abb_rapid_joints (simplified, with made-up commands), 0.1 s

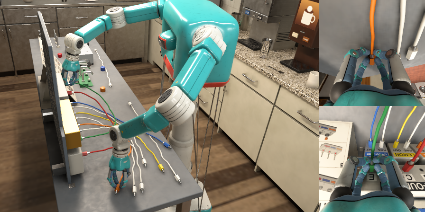R joints 74 25 -77 60 76 -68 -10, 588 -114 184, 19 6 -98, 48 86 15, 12, tips 0 -10 122, 11 0 122, 0 15 123, -16 0 123. L joints 46 62 -90 93 53 -57 86, 372 429 15, 6 23 -97, -88 -44 -16, 18, tips 0 14 123, 15 0 123, 0 -17 124, -17 0 124. Torso joints 640. Base. Camera 410 1248 881, -18 -83 -52, -98 17 6
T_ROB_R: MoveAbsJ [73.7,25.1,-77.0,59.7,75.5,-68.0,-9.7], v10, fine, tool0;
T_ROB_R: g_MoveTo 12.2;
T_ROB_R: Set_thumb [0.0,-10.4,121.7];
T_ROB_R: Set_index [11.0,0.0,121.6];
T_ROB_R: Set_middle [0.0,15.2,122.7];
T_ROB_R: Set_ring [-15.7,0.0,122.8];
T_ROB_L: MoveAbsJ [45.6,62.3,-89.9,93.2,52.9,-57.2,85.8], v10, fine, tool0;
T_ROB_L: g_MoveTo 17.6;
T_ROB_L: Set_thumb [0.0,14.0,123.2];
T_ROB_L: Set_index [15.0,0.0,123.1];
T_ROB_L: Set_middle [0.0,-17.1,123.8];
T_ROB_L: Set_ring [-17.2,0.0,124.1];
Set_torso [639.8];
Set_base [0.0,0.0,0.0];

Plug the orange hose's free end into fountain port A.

T_ROB_R: MoveAbsJ [74.0,24.1,-76.8,57.4,75.5,-67.4,-10.7], v100, fine, tool0;
T_ROB_R: g_MoveTo 0.0;
T_ROB_R: Set_thumb [0.0,13.4,103.9];
T_ROB_R: Set_index [-21.0,0.0,93.8];
T_ROB_R: Set_middle [0.0,-20.7,93.7];
T_ROB_R: Set_ring [19.9,0.0,94.7];
T_ROB_L: MoveAbsJ [45.4,61.8,-90.0,92.0,53.0,-56.9,85.3], v50, fine, tool0;
T_ROB_L: g_MoveTo 14.7;
T_ROB_L: Set_thumb [0.0,12.5,123.1];
T_ROB_L: Set_index [10.5,0.0,123.1];
T_ROB_L: Set_middle [0.0,-16.8,123.4];
T_ROB_L: Set_ring [-16.8,0.0,123.6];
